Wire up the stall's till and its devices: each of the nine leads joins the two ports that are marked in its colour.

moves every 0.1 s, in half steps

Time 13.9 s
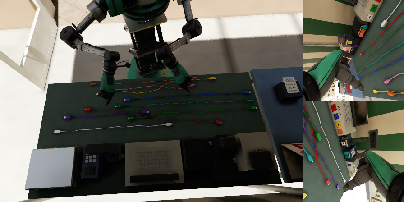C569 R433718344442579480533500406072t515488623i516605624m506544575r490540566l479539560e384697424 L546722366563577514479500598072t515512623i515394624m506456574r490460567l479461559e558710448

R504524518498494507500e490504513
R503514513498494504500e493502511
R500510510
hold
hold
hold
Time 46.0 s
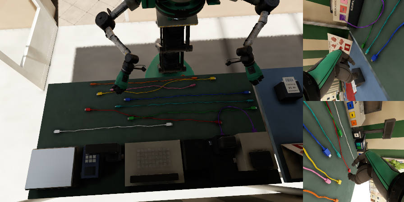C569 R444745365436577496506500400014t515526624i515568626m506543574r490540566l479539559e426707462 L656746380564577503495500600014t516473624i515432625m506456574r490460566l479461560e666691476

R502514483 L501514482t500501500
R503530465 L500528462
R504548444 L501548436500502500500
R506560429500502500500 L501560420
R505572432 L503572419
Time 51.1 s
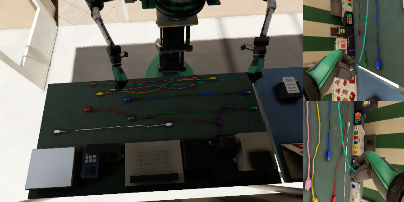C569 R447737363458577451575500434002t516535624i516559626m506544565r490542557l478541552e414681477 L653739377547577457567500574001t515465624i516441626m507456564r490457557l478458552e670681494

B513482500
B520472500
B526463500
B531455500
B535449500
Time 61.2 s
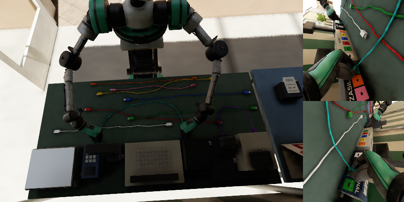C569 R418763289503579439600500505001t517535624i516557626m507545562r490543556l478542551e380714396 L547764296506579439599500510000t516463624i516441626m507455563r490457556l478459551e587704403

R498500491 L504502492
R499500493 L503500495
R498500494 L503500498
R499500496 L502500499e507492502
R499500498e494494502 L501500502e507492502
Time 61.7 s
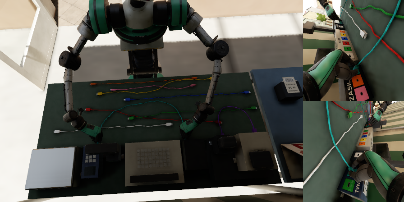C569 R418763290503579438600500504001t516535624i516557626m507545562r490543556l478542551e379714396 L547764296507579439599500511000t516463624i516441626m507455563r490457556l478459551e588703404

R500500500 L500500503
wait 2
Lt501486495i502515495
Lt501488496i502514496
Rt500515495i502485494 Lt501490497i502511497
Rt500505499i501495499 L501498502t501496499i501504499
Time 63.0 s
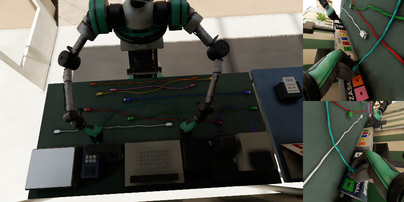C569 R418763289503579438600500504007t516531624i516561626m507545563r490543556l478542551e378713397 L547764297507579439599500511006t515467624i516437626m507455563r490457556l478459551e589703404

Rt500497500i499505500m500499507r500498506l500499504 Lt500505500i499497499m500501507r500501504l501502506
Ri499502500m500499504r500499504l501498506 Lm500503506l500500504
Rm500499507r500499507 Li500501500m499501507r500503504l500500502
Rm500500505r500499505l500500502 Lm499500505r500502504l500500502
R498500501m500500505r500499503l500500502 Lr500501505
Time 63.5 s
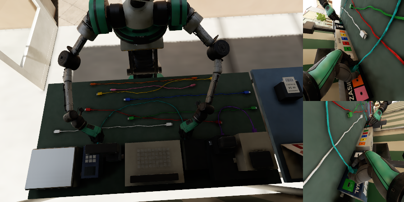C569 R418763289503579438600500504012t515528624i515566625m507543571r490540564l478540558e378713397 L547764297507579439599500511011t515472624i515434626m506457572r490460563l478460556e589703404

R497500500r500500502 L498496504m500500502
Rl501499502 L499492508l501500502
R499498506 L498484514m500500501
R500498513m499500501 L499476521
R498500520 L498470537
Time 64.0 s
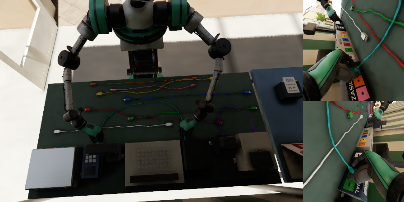C569 R418763290503579438600500504012t515528624i515566625m507543573r490540566l479539560e377713398 L547762299507579439599500511011t515472624i515434626m506457574r490460566l479461559e591701406

R499500521 L497468548
R500500520 L496472546
R500500516 L497480535
L499490518500500500500
L499498506
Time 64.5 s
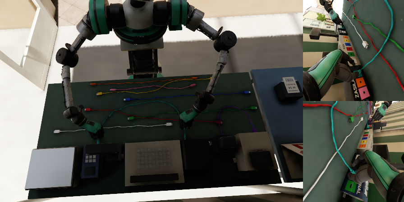C569 R417763295503578438600500504012t515528624i515566625m506543574r490540566l479539560e374713401 L546755309507579439599500511011t515472624i515434626m506457574r490460566l479461559e598697414

R500500500
hold
L500498500
hold
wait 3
R500502500t499505500i500495500 L500498500
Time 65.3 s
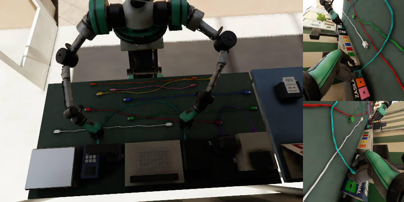C569 R417763295503579438600500504012t515528624i515566625m506543574r490540566l479539560e374713401 L546755309507579439599500511011t515472624i515434626m506457574r490460566l479461559e598697414

R500504500
R501506502t500505500i501495500
R501506502t500505500i501494500
Rt500504500
Rt500504500i500495500
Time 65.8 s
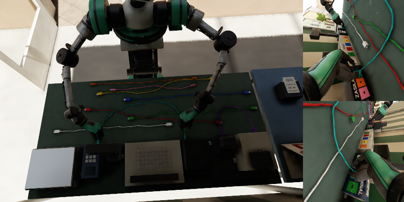C569 R417764295503579438600500504000t515535624i516557626m506543574r490540566l479539560e375714401 L546755309507579439599500511011t515472624i515434626m506457574r490460566l479461559e598697414

Rt500505500i500494500
R502500499t500505500i500494500
R501500494t500501499i500497499
R500498490t500507498i501491497m500500499r500500499l500500499
R499496488t500513496i502487496m501500497r500500497l500500497
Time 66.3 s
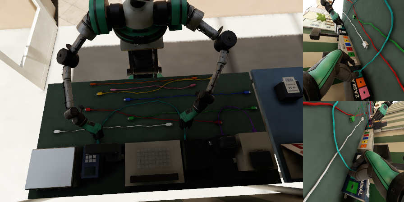C569 R417764294503579439600500504000t516535625i517551626m506543574r490540566l479539559e375714401 L546755309507579439599500511011t515472624i515434626m506457574r490460566l479461559e598697414

R500496490t500517495i502487495l501500497
R500498490t500518495i502487495m500500497r500500497
Rm500500497r500500497l501501497
Rm500500497
Rm500500497r500500497
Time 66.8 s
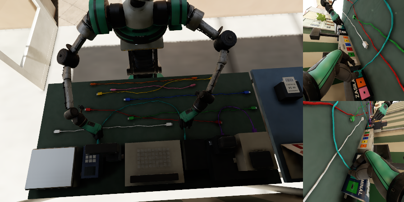C569 R417765294503579439600500504000t517537625i516553626m506544569r491540561l479540555e376714400 L546755309507579439599500511011t515472624i515434626m506457574r490460566l479461559e598697414

Rm500500497r500500497l500500498
R504494492
R505490491m500500497r499501497l500500498
R506492488
R500494484
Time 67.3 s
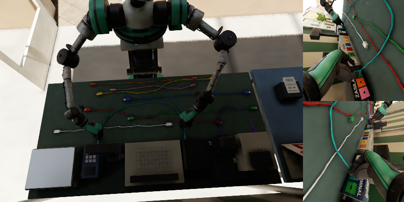C569 R419764294503579439600500505000t518537625i516553626m506544565r490541557l479540552e376714400 L546755309507579439599500511011t515472624i515434626m506457574r490460566l479461559e598697414

R498498481m500501498r500501499l500501499
R497496480
hold
Rr500501499l500501499
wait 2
R497496487
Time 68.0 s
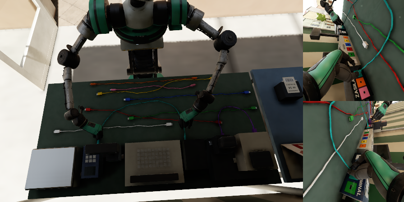C569 R418764293503579439600500505000t521537625i516553626m506545563r490542556l478542551e377714399 L546755309507579439599500511011t515472624i515434626m506457574r490460566l479461559e598697414

R496494488
R494492489
R494492489
R495494487
R496496482
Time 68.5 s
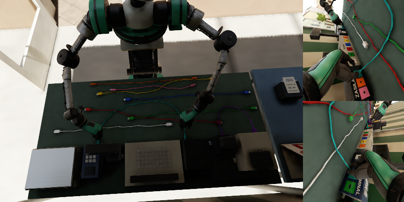C569 R418763293503579439600500505000t521538625i516553626m506545563r490542556l478542551e376713399 L546755309507579439599500511011t515472624i515434626m506457574r490460566l479461559e598697414

R497498480
R497498477
R495500474
R495500471
hold
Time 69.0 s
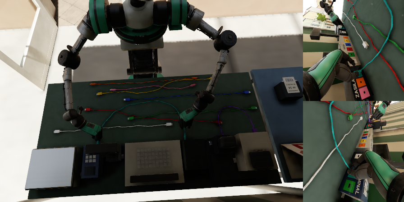C569 R418762292503579439600500505000t521537625i516553626m506545563r490542556l478542551e378713397 L546755309507579439599500511011t515472624i515434626m506457574r490460566l479461559e598697414

hold
hold
L499504493
hold
R496500475
R496500472
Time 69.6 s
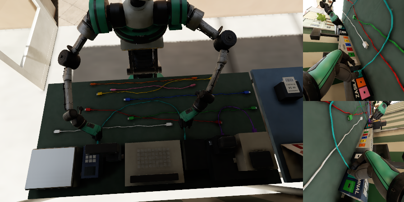C569 R418762292503579439600500505000t521537625i516553626m506545563r490542556l478542551e378713397 L546755309507579438599500511011t515472624i515434626m506457574r490460566l479461559e598697414

hold
hold
hold
R497502480
R496500485
R498500491
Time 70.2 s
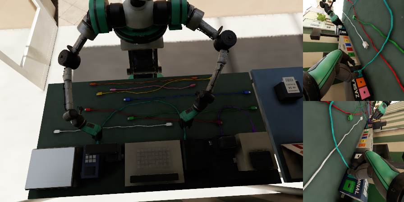C569 R418762292503579439600500505000t521537626i516553626m506545563r490542556l478542551e378714397 L546755309507579438599500511011t515472624i515434626m506457574r490460566l479461559e598697414

R499500496
R500500500
R500500503
R500500503
R501500502t496513496i502489496
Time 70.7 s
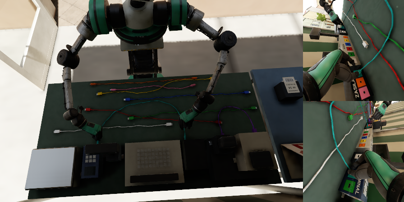C569 R418762292503579438600500504000t519537626i516553626m506545563r490542556l478542551e376714399 L546755308507579439599500511011t515472624i515434626m506457574r490460566l479461559e598697414

Rt497511497i502490497m500500501r500500501l501499501
Rt496509497i501492497m500500502l501499502
Rt497509497i501492498r500500502 Lt500502500i500498500
Rt497504498i501498499m500499503r500499502 Lt500505500i500496500
Rt497494499i499508500m500500506r500497504l501498503 Lt500504500
Rt497488499i498516500m500500506r500500505l500499504
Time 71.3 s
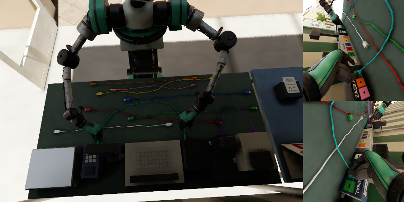C569 R418762292503579438600500504000t517536625i516554626m506544566r490542558l479541553e376714399 L546755308507579439599500511015t515475624i515432626m506457574r490460566l479461559e598697414

Rt498487499i498516499m500500504r500499504
Ri499510499m500500502l500500502
Rt500496500m500500502r500500502l500500502
Rt500499500m500500502r500500502
Rl500500502
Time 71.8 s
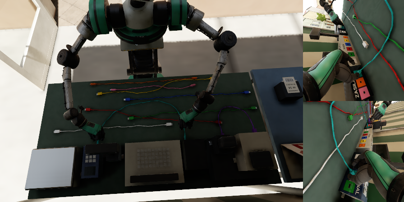C569 R418762292503579438600500504018t515523624i515570625m506544573r490540565l478540558e376714399 L546755308507579439599500511017t515476624i515430626m506457574r490460566l479461559e598697414

Rm500500502r500500502
hold
R500496503m500500501l500499501
R499490508 L499496506
R497476522 L497488522
R495464539 L493478543
R496456556500508500500e447464549 L486472554500494500500e526470536
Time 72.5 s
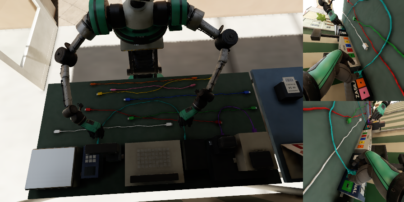C569 R417758296503578438600500504019t515523624i515570625m507544574r490540566l478539560e372712403 L546753312507579439599500511017t515476624i515430626m506457574r490460566l479461559e600695417

R496458566500516500500 L481474553500486500500
R491464563500526500500 L481482538499474498500
R485472549500534500500 L486492521499466498500
R476480534500538500500 L489496509500462500500
R467484526500540500500 L491496505500460500500
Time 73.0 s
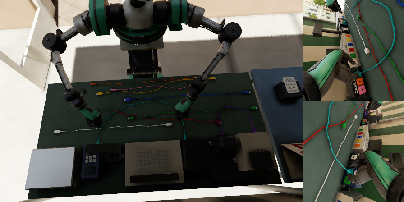C569 R414750310488578439598500480019t515523624i515570625m507544574r490540566l478539560e359699417 L542749321521578442594499533017t515476624i515430626m506457574r490460566l479461559e603691422

R459486519500540500500 L490494503500460500500
R455490514500540500500 L491494505499460498500
R451492508500540500500 L491496505497460500500
R450494504498540501500 L491494505497460500500
R450494504498540501500 L491494505500460500500
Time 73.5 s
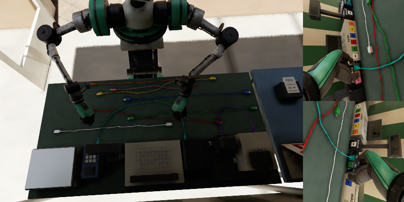C569 R401747314467578446586500448019t515523624i515570625m507544574r490540566l478539560e356692423 L541748323540578452578499563017t515476624i515430626m506457574r490460566l479461559e600696419

R451496503498540501500 L489496506500460500500
R450496501498540501500 L491496505499460498500e474518464
R451496503500540500500 L491496505499460498500
R450494504500542500500 L490494503499460498500
R450494504498542501500 L490496503499460498500
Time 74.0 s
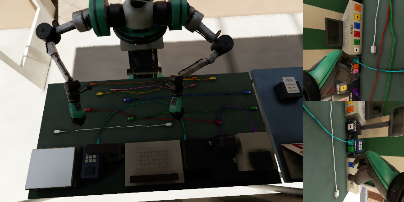C569 R388746315451578461563500422019t515523624i515570625m507544574r490540566l478539560e355690424 L539747324555577468551499586017t515476624i515430626m506457574r490460566l479461559e594702410

R451496503498540501500 L490496503499462498500
R451496503498538501500 L491496505499462498500
R448494502500540503500 L491496505500462500500
R448494502500540503500 L492496503500460500500
R450494501500540500500 L491496502499460498500
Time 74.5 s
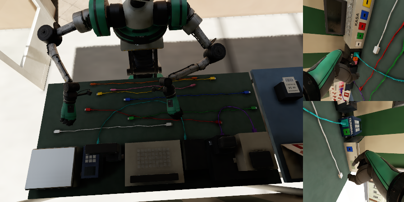C569 R375745316439577480532500405019t515523624i515570625m507544574r490540566l478539560e356693423 L537746326562577488519499598017t515476624i515430626m506457574r490460566l479461559e584707401

R451496503500538500500 L491496502499462498500
R458496502498532501500 L492496503499468498500e462504471
R468496502500524503500 L495496504502476499500
R483496501501514502500 L497498502502488499500
L498500501500496500500
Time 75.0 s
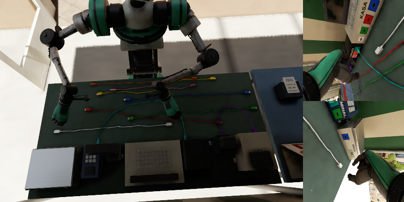C569 R365745317436577496507500400019t515523624i515570625m507544574r490540566l478539560e358697420 L535746327564576504494499600017t515476624i515430626m506457574r490460566l479461559e575709395

L500500500
hold
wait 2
L500502500
hold
hold
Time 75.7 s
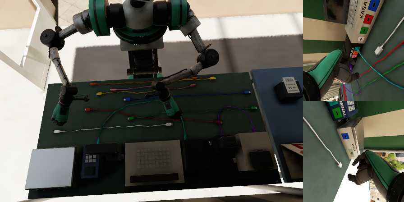C569 R365744317436577496507500400019t515523624i515570625m507544574r490540566l478539560e358697420 L535746327564577504494500600017t515476624i515430626m506457574r490460566l479461559e575709395

hold
B499497500
B496489500
B492478500
R494502502499500498500 B489470500
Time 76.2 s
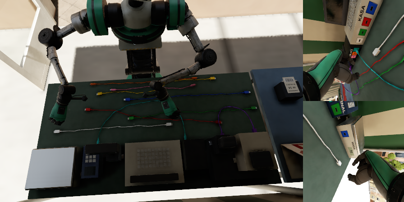C569 R360744318436576496507500400019t515523624i515570625m507544574r490540566l478539560e354697421 L530746328564577504494500600017t515476624i515430626m506457574r490460566l479461559e571709396

B488469500
B490476500
R503498500 B495487500
hold
hold
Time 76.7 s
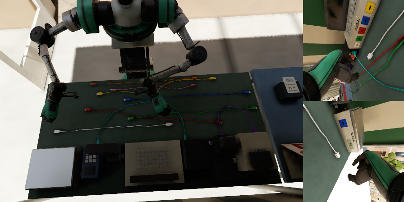C569 R350745322436577495507500400019t515523624i515570625m507544574r490540566l478539560e343697425 L520746332564576504494500600017t515476624i515430626m506457574r490460566l479461559e561709399

hold
hold
hold
L497498502
hold
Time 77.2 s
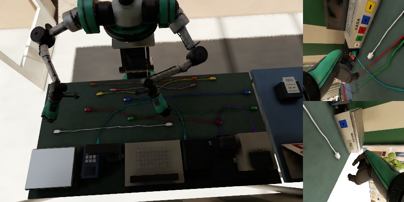C569 R350745322436577495507500400019t515523624i515570625m507544574r490540566l478539560e343697424 L520746332564576504494500600017t515476624i515430626m506457574r490460566l479461559e561709399

hold
hold
hold
R502514486 L499514488t500501500
R505532468 L499532473
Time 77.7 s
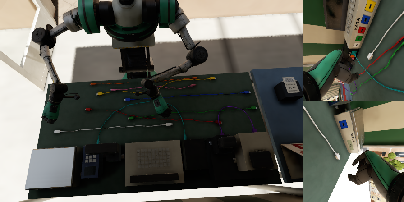C569 R351746320436577495507500400019t515523624i515570625m507544574r490540566l478539560e344698424 L521748330564577504494500600018t515476624i515430626m506457574r490460566l479461559e561709399

R509552447 L500554454
R509564437 L500568444
R510576441 L499578450
R509580453 L499580463
R505572474 L500570480
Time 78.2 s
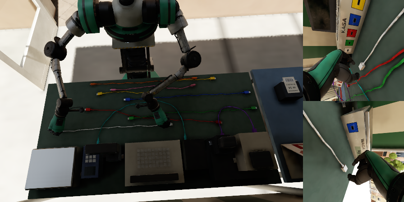C569 R353764306436577496507501400018t515523624i515570625m507544574r490540566l478539560e355713413 L521766319564576504494499600018t515477624i515430626m506457574r490460566l479461559e553714397

R501558489498500501500 L499556493
R499540498 L500538500e493506501
R500524500 L501522502
R498510501
L500506500i500499500
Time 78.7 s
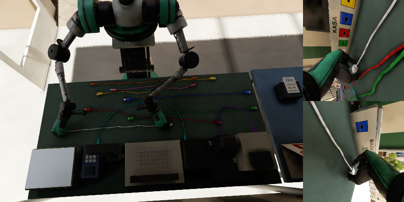C569 R353771306436577496507500400018t515523624i515570625m507544574r490540566l478539560e359717412 L521772318564576503494500600018t514477624i515431626m506457574r490460566l479461559e551716397

Li500499500
R502500499 Lt502499500
Li500498500
Lt503499500
hold
Li501498500
Lt504499500
Li501498500
hold
Lt504498500
Rt500505500i500496500 Lt502494500i500502501
R499502498 Li500503501
R499504498i500496500
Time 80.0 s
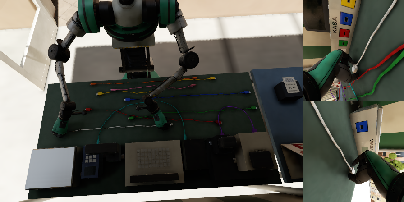C569 R353771306436577496507500400016t515526624i515569625m507544574r490540566l478539560e359717412 L520772318564576503494500600017t514476624i515430625m506457574r490460566l479461559e550716397

R499506498t500504500i500496500 L502506499t501495500i500506500
Rt501504500i501496500 Lt501495500i500507500
Rt501504500i501495500 L503506500i501508500
Rt501504500i501495500 Lt501495500i501509499
Rt501504500i501494500 Lt501495500i501510499
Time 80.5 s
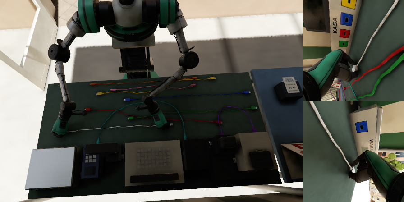C569 R353771305436577495507499400008t515531624i515565626m507544574r490540566l478539560e359717412 L520772318564577503495501600008t514469625i515435627m506457574r490460566l479461559e550716397

Rt501504500i501493500 Lt501495500i501510499
R497508502t501500500i500496499 Lt501498499i501506498
R497498502t500505498i501492497m500500499r500500499l501501499 L502496503t502493498i502511497m500500499r500500499l500500499
R498478504503498500500t501511496i502487495m500500497r500500497l501501498 L502478503503502500500t502488496i503516494m500500497r500500497l500500497
R498458504500488500500t502515495i503485495l501500497 L500458503500510500500t502484495i503517494
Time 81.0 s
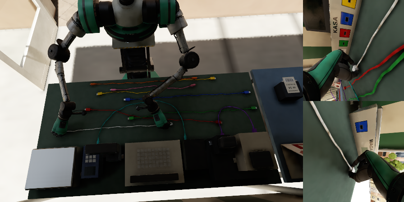C569 R353771305436577495507500400006t515532624i515562625m507544574r490540566l479539559e358716412 L521772318564576503495500600005t515468625i515438626m506457574r490460566l479461559e551716397

R501446507500476500500t501511497i501491498m500500497r500500497l501500497 L498446507500524500500t501488496i502511496m500500497r500500497
R500444513500466500500t501509498i501492498m500500497r500500497 L497444512500534500500t501493498i501507498m500500497r500500497l501499498
R502444516502460499500t501507498i501493498m500500497l500500498 L497444512500538500500t501492498i501508498m500500497l501499498
R502446516502460499500t501508498i502491498m500500497r500500497l500500498 L496446511500540500500m500500497r500500497l501499498
R502446516502460499500t501510497i502490497m500500497l500500498 L494448512502540499500t500490497i501510497m500500497r500499497l500500498
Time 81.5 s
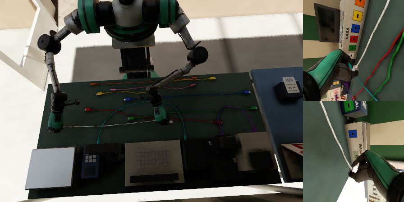C569 R354756308440576477535500406006t515533624i516562626m507544569r491540561l479539555e348705420 L520757320563576485523501597005t515468625i516438626m506456568r490460561l479460555e563710402

R502448516500460500500t501512496i501489496m500500497r499500497l500501498 L495448514502538499500t500488496i501512496m500500497l500500498
R502448519500460500500t501513496i501487496m500500497l500501498 L494448515500538500500t500490497i501510497m500500497r500499497l500500498e547464524
R502448519500462497500t501514495i502486495m500500497r500501498l500501498 L497448515501538502500t500492498i501509498m500500497l500499498
R502446519500462497500t501514496m500500497 L497448515501538502500t501490497i502510497m500499498r500499498
R501450514500464497500m500501498r500501499l500501499 L497454512500534500500t501489497i502512496m500499498
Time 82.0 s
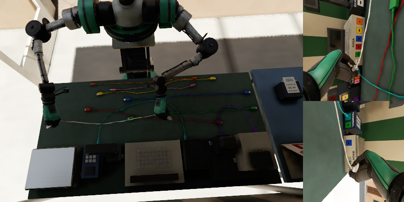C569 R355743311451577458565500424005t515534624i516562625m507544564r490541557l479541552e340688428 L518744322554577465554500584005t515467624i515438626m506456564r490459557l478459551e575702408

R499460511500470500500r499501499l500501499 L497462510500528500500t501488496i502514495r500499499
R498474507500480500500 L498476507500520500500t501489497i502512496r500498499
R500488503 L500488503t501490497i502510497
Rt500509497i501490497r500502499 Lt500493498i501508498m500500501r500499500
Rt500506498i500494498 Lr500501501l500500501
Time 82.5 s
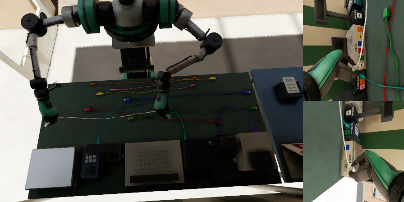C569 R355737313458576451575500434005t515533624i516562625m507545563r490542556l478542551e339681431 L517738324548576457566500575006t515467624i516438626m506455563r490457556l478459551e579698412

Rm500499501r500501500l500500501 Lm500500502
Rm500499502r500500501 L500500500r500501501
hold
R500498503
hold
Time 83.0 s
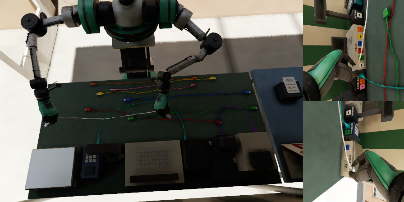C569 R355737313458576451575500434005t515533624i515563625m507544564r490543557l478542552e339681431 L517738323548576457566500575006t515467624i515438626m507455565r490458557l478459552e579698412

R500500503
hold
hold
R523502500500492500500 L503502498500506500500
R549504497500486500500 L506504495500510500500
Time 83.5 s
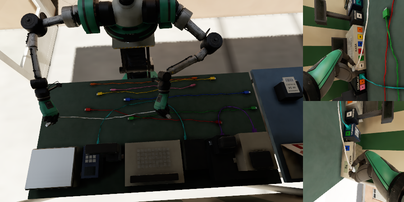C569 R358738313459577450577500437005t515533624i515563625m507544565r490543557l478542552e339681431 L517739323547576456568500574006t515467624i515438626m507455565r490458557l478459552e579698412

R580506496500478500500 L512508493501518502500
R600508495500474500500 L515510490501524502500
R610510495500470500500 L520514487503530500500t500492498i502510497
R610510495499470498500 L522514486500532500500t500493498i501509497
R609510493499470498500e519544465 L520514484501534502500t500492498
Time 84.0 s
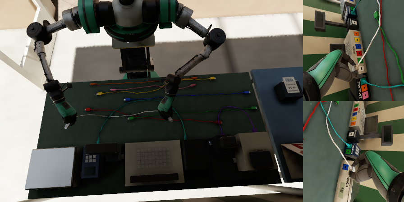C569 R384740311472576442590499456005t515533624i515563625m507544565r490543557l478542552e342691426 L521742320536577447583500556006t514468624i515438626m507455565r490458557l478459552e583695417

R610512495500470500500e522544463 L520516484501534502500t501490497i502510497
R610512495500468500500 L522516483501536502500t501488497i502512497m500500499r499499499
R610512495502468499500 L522518483501536502500t501487496i502513496l501500499
R609510493500470497500i501492498r500499501 L520516480501534502500t501486496i502515496m500500498
R609510493499470498500t500506499 L518516481500534500500t501485495i502516494
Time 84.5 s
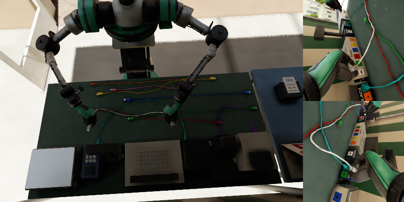C569 R413743310489576436598499482005t515533624i515563625m507544565r490542558l478542552e349703415 L526746315518578440596500529005t514467624i516439626m507455563r490457556l478459551e585692419

R609512493500470500500 L515516480500534500500t501487496i502514495l500500499
R607514490500470500500 L514516479501534502500t502488497i502512496e488508481
R603518483499470498500t501507498i501493499 L510516480501532502500t501493498i501508498e484514480
R596524473499472498500t501508498 L507514479500528503500m500500501l500500501
R566530464500480500500i501493498 L501516479498518501500i501508498r500500501
